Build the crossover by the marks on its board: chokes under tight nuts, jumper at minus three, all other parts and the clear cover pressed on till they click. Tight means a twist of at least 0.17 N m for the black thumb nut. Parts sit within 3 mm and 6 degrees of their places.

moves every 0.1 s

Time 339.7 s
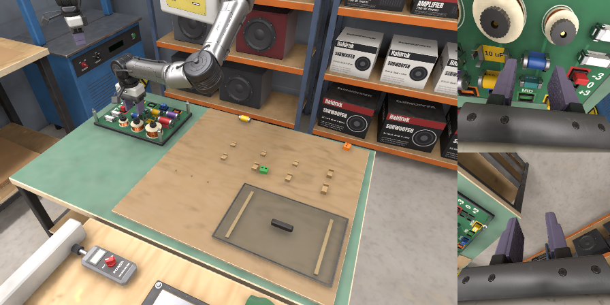C541 R346631576500600500448500586032e332574656 L409672511500600500410500543044e483613474

L544483471500513500500e544479475
L552491467500517500500e554481477
L556497465500519499500e560482481
L556499465500519499500e561480485
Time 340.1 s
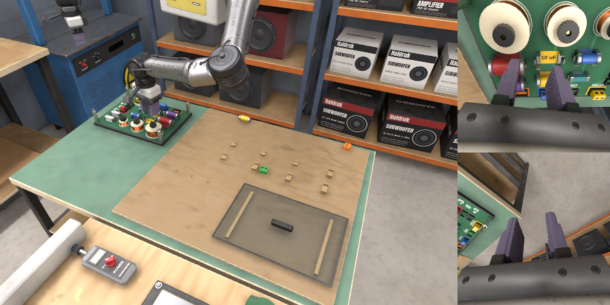C541 R346631576500600499448500586032e332574656 L428666500499600500420500560038e504605465

L556499464500519499500e562479490
L556500464500519500500e562479495
L556501464500519500500e561479500
L556501464500519499500e559479504
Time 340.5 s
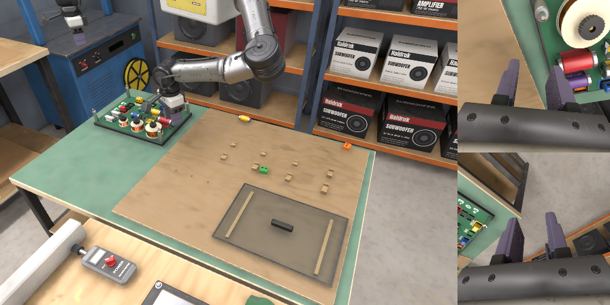C541 R346631576500600499448500586032e332574656 L454666484500600500442500581038e529596463

L556500464500519499500e557478508
L556500465500519500500e555478512
L557500465500519500500
L556500464500519500500
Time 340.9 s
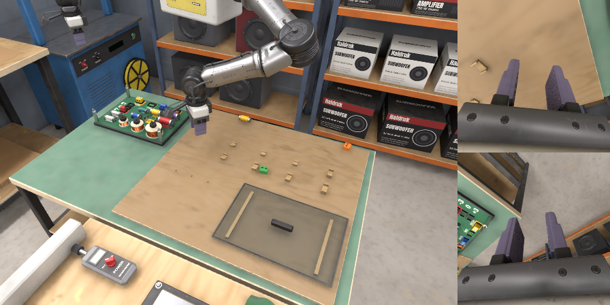C541 R346631576500600499448500586032e332574656 L477666469500600500466500594038e552587468

L556500464500519499500
L556500464500519499500
L556500464500519500500
L556500464500519500500
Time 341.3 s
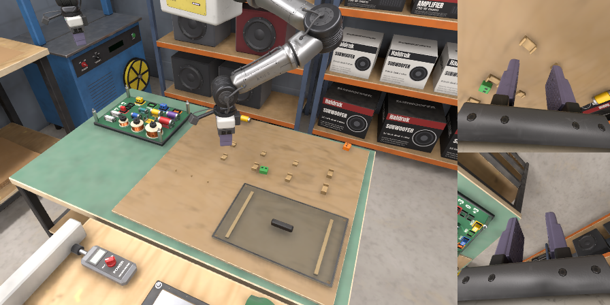C541 R346631576500600499448500586032e332574656 L500666455500600500492500600038e569580476

L556502465500519500500
L555505466500519500500
L549511469499518500500
L541516474499515499500
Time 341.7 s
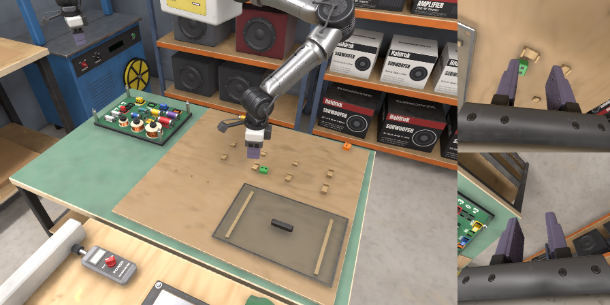C541 R346631576500600499448500586032e332574656 L523668441500600500518500598038e577577483

L527520483499512499500
L514521490500509500500
L505514496500505500500
hold
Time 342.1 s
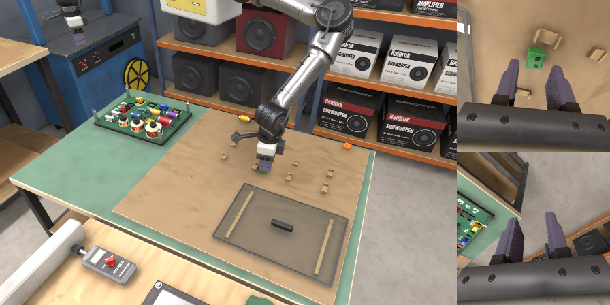C541 R346631576500600500448500586032e332574656 L530675436500600500531500595038e576579482

hold
hold
hold
L500505500
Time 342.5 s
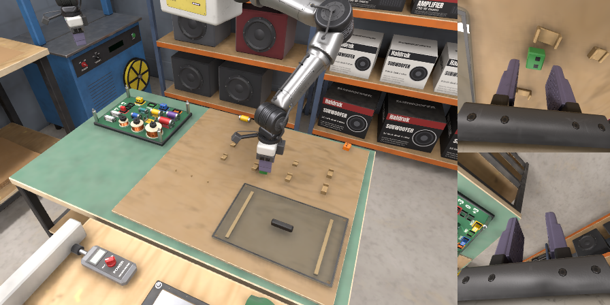C541 R346631576500600500448500586032e332574656 L530675436500600500531500595038e576579482

L500510500
L500514501e493502494
L500514500e493504495
L499512499e494504496
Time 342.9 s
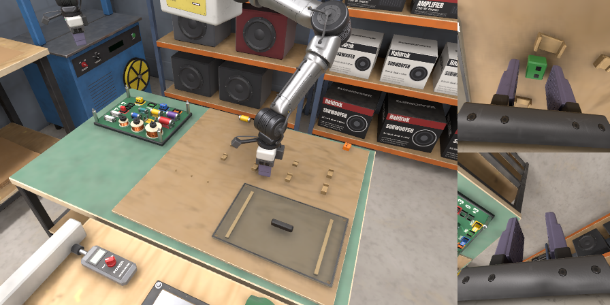C541 R346631576500600500448500586032e332574656 L530681436500600500531500595038e574580480

L500510501
L500505500
hold
hold
L500500500500500500462
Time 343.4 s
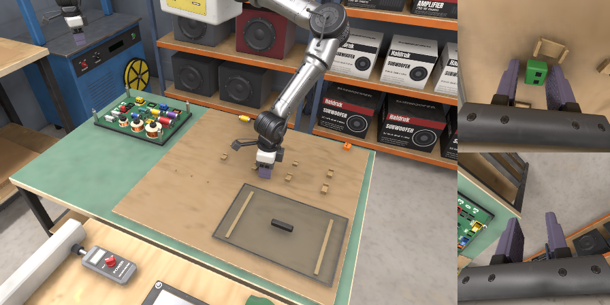C541 R346631576500600500448500586032e332574656 L530683436500600500531500595038e572581479

hold
hold
hold
hold
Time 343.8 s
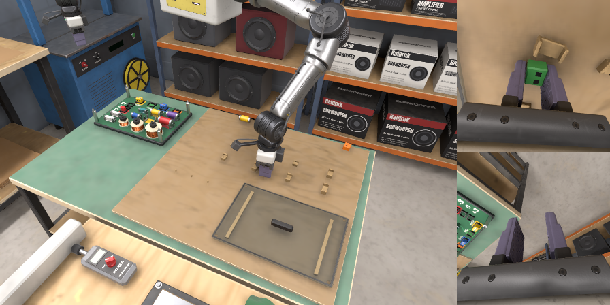C541 R346631576500600500448500586032e332574656 L530683436500600500531500595024e572581479

hold
hold
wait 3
L500493500
L501487500
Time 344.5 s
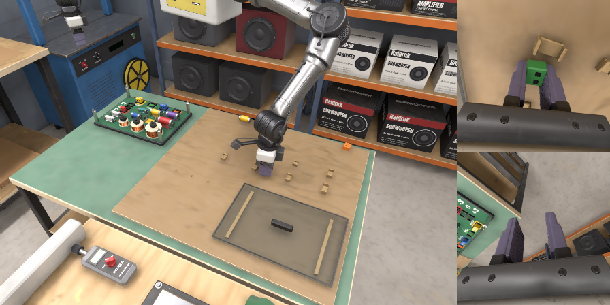C541 R346631576500600500448500586032e332574656 L530681436500600500531500595021e573581480

L505483496
L509485492
L508496493
L505508496
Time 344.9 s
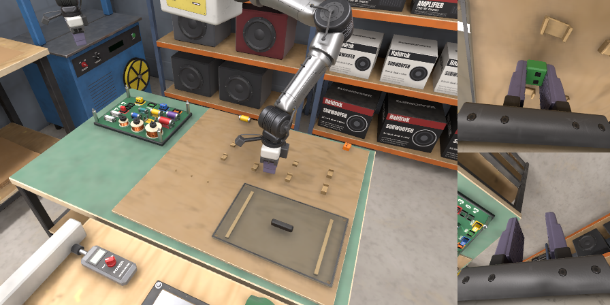C541 R346631576500600499448500586032e332574656 L533678434500600500531500595021e575579481

L502515499
L500513500
L500510500
L500506500
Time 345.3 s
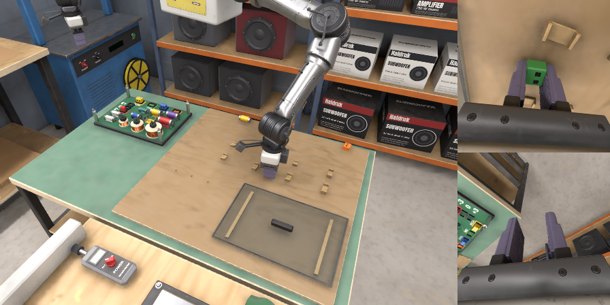C541 R346631576500600500448500586032e332574656 L534682434500600500531500595021e573581480

L500503500
hold
hold
L500500500500500500511
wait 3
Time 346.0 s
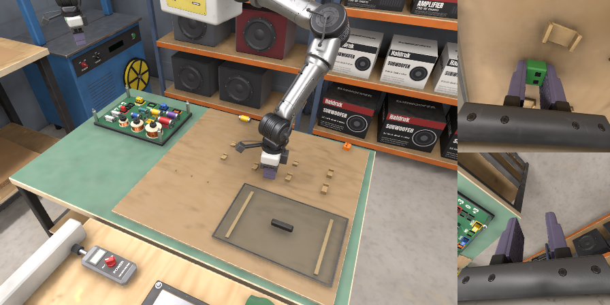C541 R346631576500600500448500586032e332574656 L534683434500600500531500595022e573581480

hold
hold
hold
hold
L500490500
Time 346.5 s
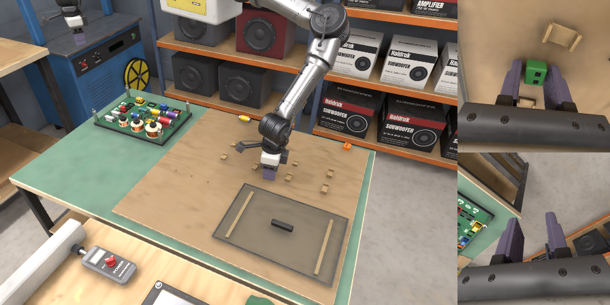C541 R346631576500600500448500586032e332574656 L534683434500600500531500595032e573581480

L500482500500502500500
L500482498500510500500
L499489498500521500500
L497494498500530500500
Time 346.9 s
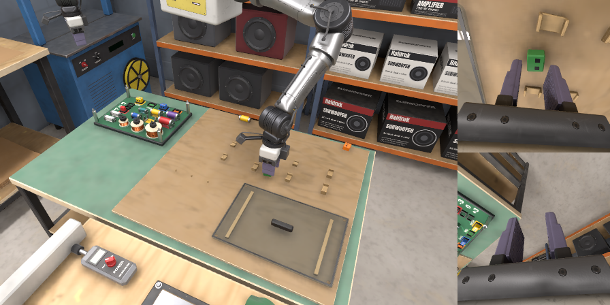C541 R346631576500600500448500586032e332574656 L533676433500600500549500587032e575579481

L497496498500535500500
L498497497500537500500
L497498496500538500500
L497500496500538500500
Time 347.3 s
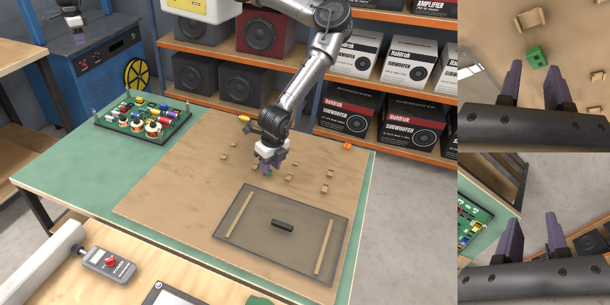C541 R346631576500600500448500586032e332574656 L532675432500600500586500551032e575579481

L497500496500538500500
L497500497500537500500e496499496
L497500496500537500500
L497500496500534500500
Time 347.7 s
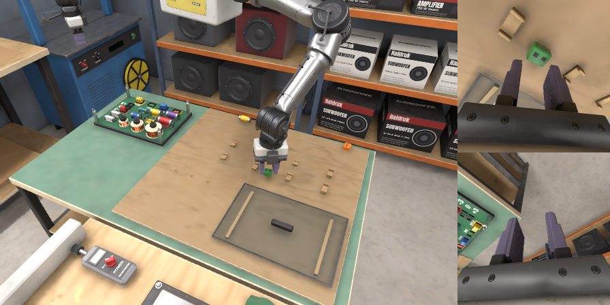C541 R346631576500600500448500586032e332574656 L531675430500600500600500500032e573579480

L498500497500530500510
L498500498500523500500
L499500499500517500500
L499500499500509500500
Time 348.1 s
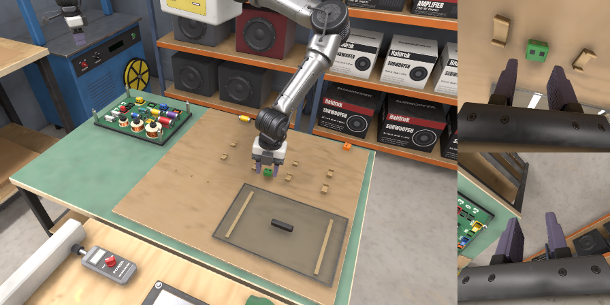C541 R346631576500600500448500586032e332574656 L530675430500600500596500472041e573580479

L500500500
hold
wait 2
L500505500
L499510500
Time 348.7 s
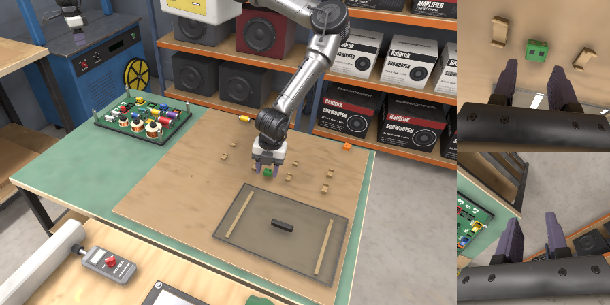C541 R346631576500600500448500586032e332574656 L530675430500600500595500470042e572580479

L499514500
L499515500
L501513500500500499500
L500509500
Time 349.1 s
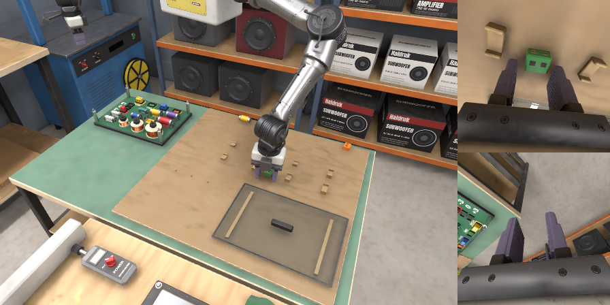C541 R346631576500600500448500586032e332574656 L530682430500600500595500470042e570583478

L500504500
hold
hold
L500500500500500500460
L500500500500500500460
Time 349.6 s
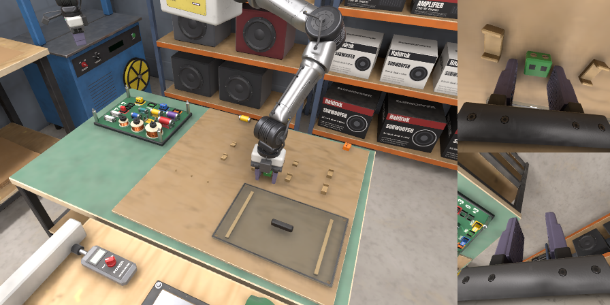C541 R346631576500600500448500586032e332574656 L530683430500600500595500470042e569583477

L500500500500500500460
hold
L500500500500500500466
hold
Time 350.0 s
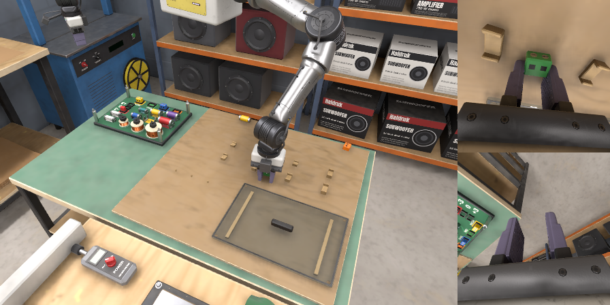C541 R346631576500600500448500586032e332574656 L530683430500600500595500470025e569583477

hold
hold
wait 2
R504500492501502499509 L500490500
R509500482502503497500 L499479500
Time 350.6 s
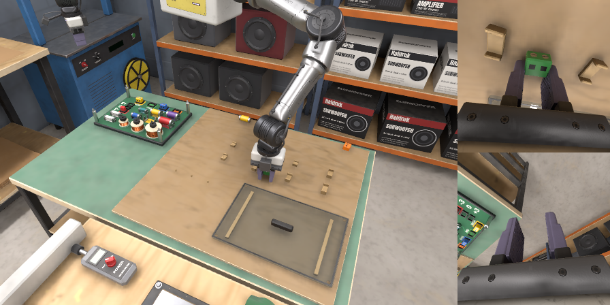C541 R346631575500600500449500586032e332575655 L530682430500600500595500469025e570583478

R514500469503505495500 L494465501500498500500
R518500461503507494500 L485458504500495500500
R522500452503509493500 L469459511500487500500
R525500447504509491500 L454466516501479500500
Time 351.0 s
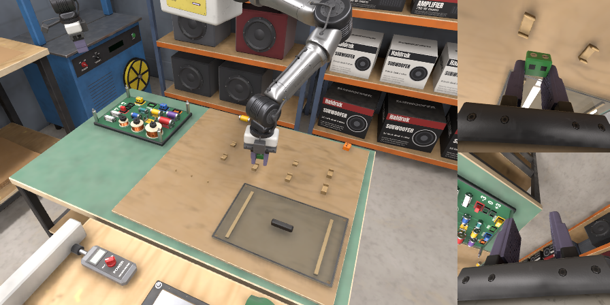C541 R355632557510599505459500591041e327579637 L521665433500600499598499482025e574578480

R527499444504510491500e495509436 L442476519501475500500e484498487
R527499444503510491500 L438484520500474501500e476501482
R527499444503510490500 L437490522500473501500e469505479
R527500445502510490500 L438495522501473500500e464508478
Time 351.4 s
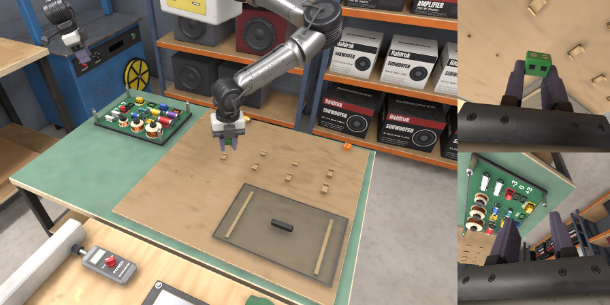C541 R367631535525597508472499596041e327583611 L496658441500600500598500519025e566578474

R527500444502510490500 L436496523506473502500
R526499443501510490500 L435496524511473505500
R526499443501510490500 L436496525516473508500
R526500444501510490500 L435495525518474511500
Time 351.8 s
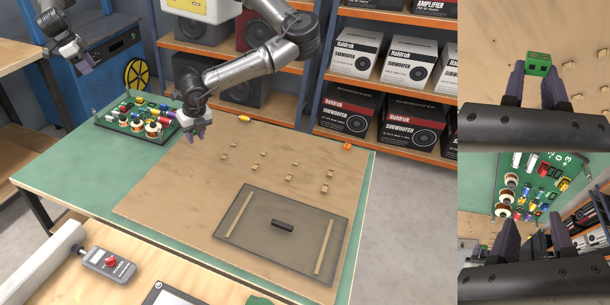C541 R376631514537593506484500599041e333587589 L473657449493599512586500550025e550582466

R526500443500510490500 L434495524518474513500e467512490
R527500443500510490500 L433495523517474515500e471513493
R526501443500510491500 L432494522515473517500e475516496
R525503444499510491500 L433494522513473518500e477517498
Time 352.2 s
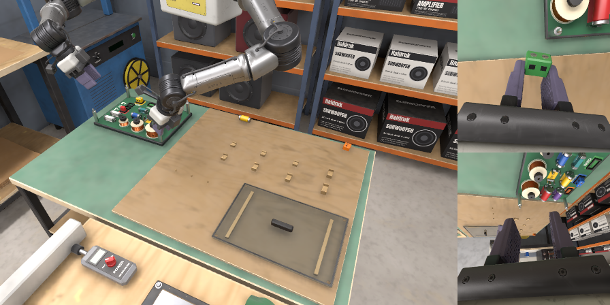C541 R388631491550586502498499600041e344591570 L446655458466590527562500578025e537588462

R523507449498509491500 L433494522512473519500e477517499
R519510456498508492500 L434493520510474520500
R513513469499507494500 L439494518507476520500
R508514481499505496500 L447494515505479518500
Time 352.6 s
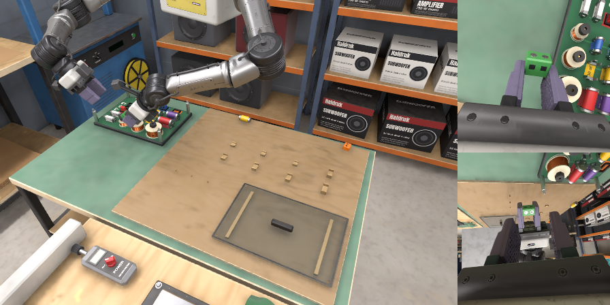C541 R397635472561579494510499599041e357595556 L416652467432571519527500596025e527596462

R503511492 L459496512503483514500
R500505497499501500500 L471496508502488511500
L485497504501493507500
hold
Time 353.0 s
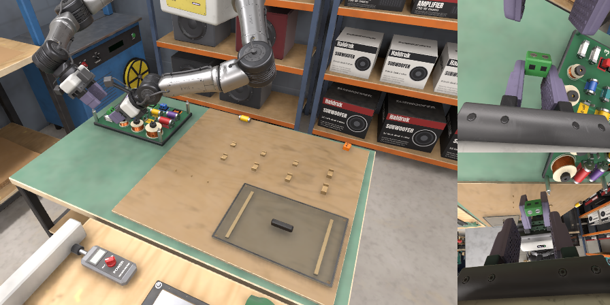C541 R397637471561579493512500599041e359596555 L406651470422562510513499599025e521602464

hold
hold
hold
R504505500
R509511499
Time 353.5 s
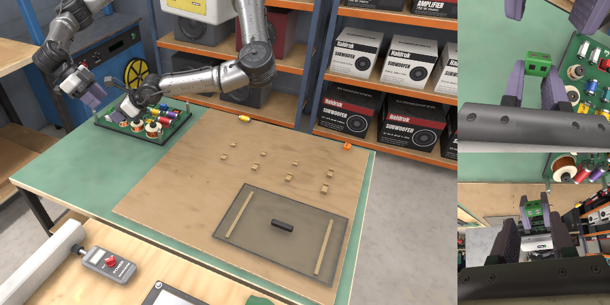C541 R398637471561579493512500599041e359596555 L406650470421561510512499599025e521602464

R514516498
R514516498
R511514498
R508510499
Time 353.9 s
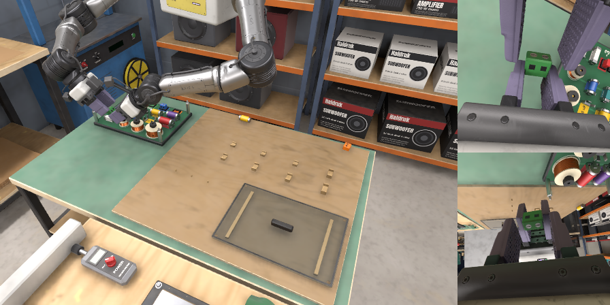C541 R403644470561579493512500599041e362600554 L406650470421561510512499599025e521602464

R504505499
R501502500
hold
R500500500500500499460
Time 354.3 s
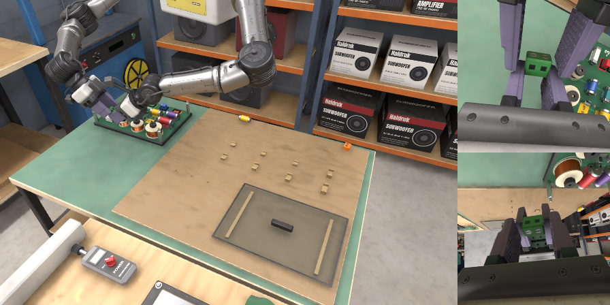C541 R404645470561579493512500599041e362601554 L406650470421561510512499599025e521602464

hold
R500500500
hold
hold
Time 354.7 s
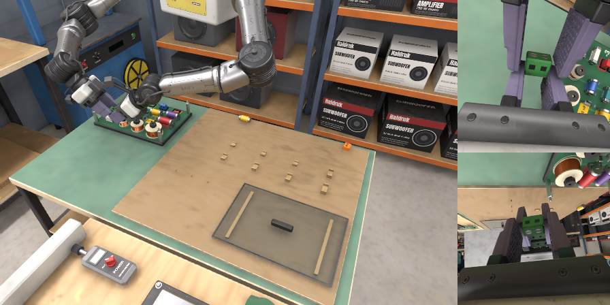C541 R404645470562578493512500599032e362601554 L406650470421561510512499599025e521602464

hold
hold
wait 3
L500500500500500500513
hold
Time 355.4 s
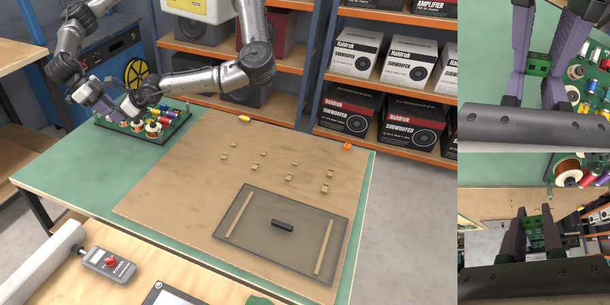C541 R404645470562578493512500599025e362601554 L406650470421561510512499599025e521602464

hold
hold
hold
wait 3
R494492501 L507495499
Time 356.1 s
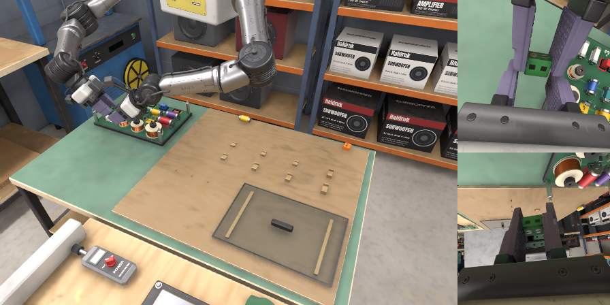C541 R404645470562579493512500599025e362601554 L406650470421561510512499599038e521602464

R489484504 L515489497
R487478515 L525482493e525482497
R493480529 L533479490
R504489545 L542481483
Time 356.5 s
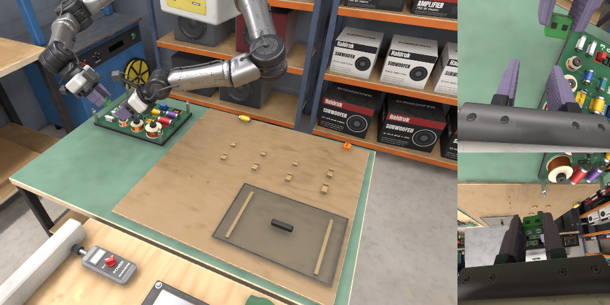C541 R400638476561579492512500599025e355598560 L415644468421561510512500599038e531596463

R516500556 L547486477
R524507561501498501500 L546490473
R525509559501494503500 L539493475
R522511553501484509500e488496516 L529496479
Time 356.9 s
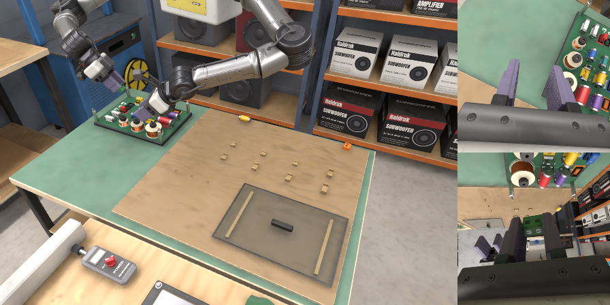C541 R406638496560580493510500599025e344601575 L432640459421561510512499599038e547589466

R518512548500474515500 L521498485
R516513544498468519500 L511499491
R515516542497466520500 L504499496499500500500
R514521540494466520500
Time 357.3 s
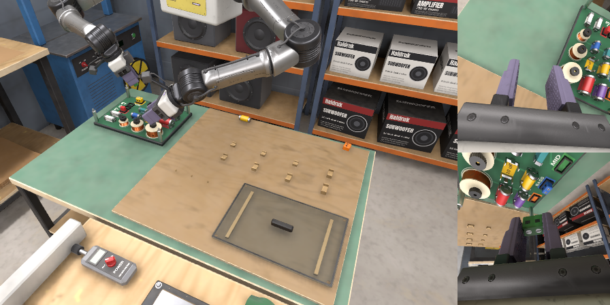C541 R414644518537592511469501595025e343597574 L439639454421561510512500599038e552589468

R513525536492467518500
R511530531490467517500
R509533526489468515500
R507535519489470512500
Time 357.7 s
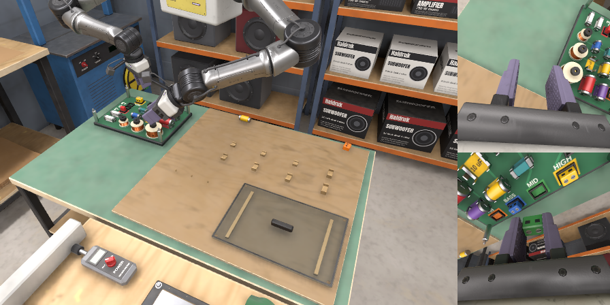C541 R418656531508599508429500570025e346598570 L439639454421561510512500599038e552589468

R505534512490473508500
R502529506494479504500
R501522502498484501500
R500512501500491500500
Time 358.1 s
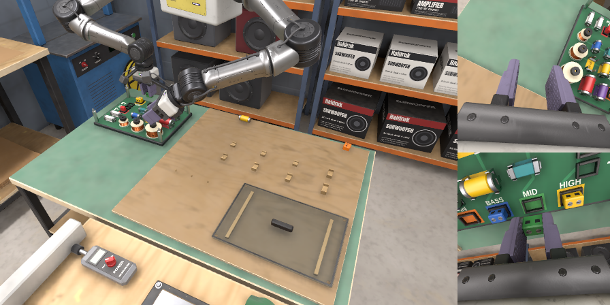C541 R419667534500600500412500547025e348602569 L439639454422561510512500599038e552589468

R500504500
R500500500
hold
hold
R500503500
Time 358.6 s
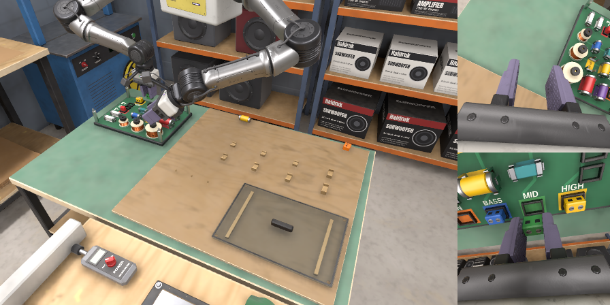C541 R420669534500600500409500542025e349602569 L439639454421561509512500599038e552589468

R500507500
R501512500
R501514499
R500512500
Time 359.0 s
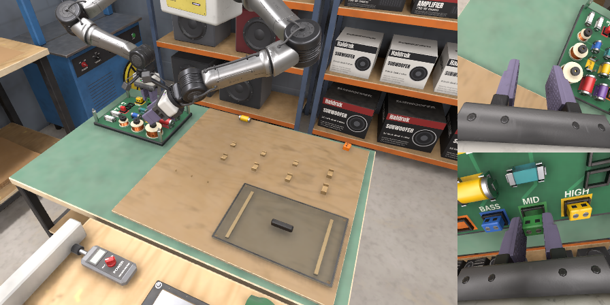C541 R420674534500600500409500542025e350604569 L439639454421561509512500599038e552589468

R500509500
R500507500
R500507500
hold
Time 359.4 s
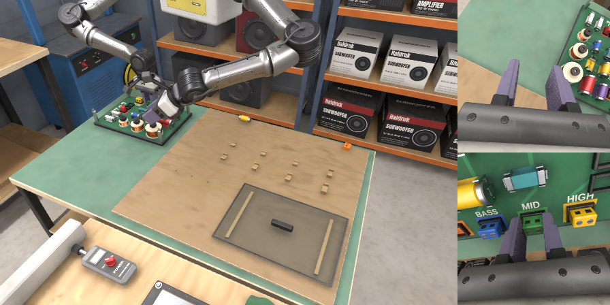C541 R420677534500600500409500542025e350606570 L439639454421561509512500599038e552589468

hold
hold
R500504500
R500508500
R500510500
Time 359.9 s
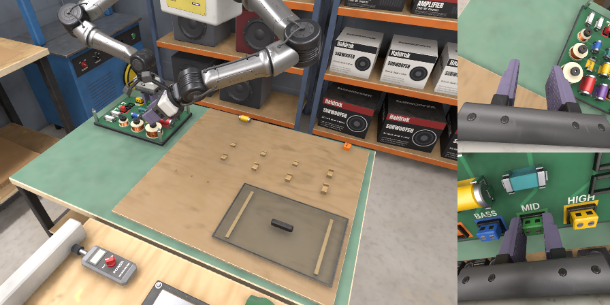C541 R420678534500600500409500542025e350607570 L439639454421561509512500599038e552588468

R500512500
R500513500
hold
R500509500
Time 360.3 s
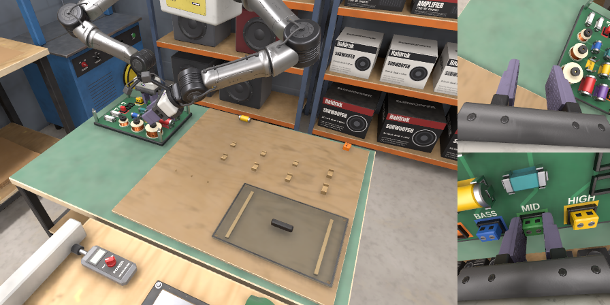C541 R420678534500600500409500542025e351607570 L439639454421561510512500599038e552589468

R500504500
R500501500
R500499500
R500498500
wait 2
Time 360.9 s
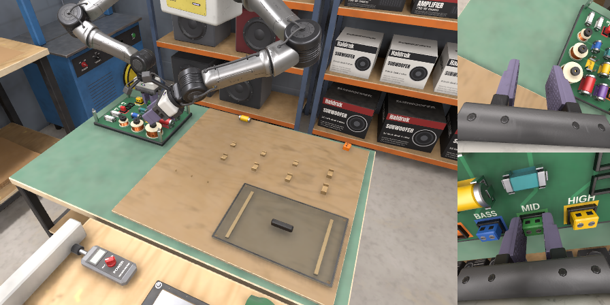C541 R420678534500600500409500542025e350607570 L439639454421561509512500599038e552589468

R500498500500500500510
R500498500500500500507
hold
hold
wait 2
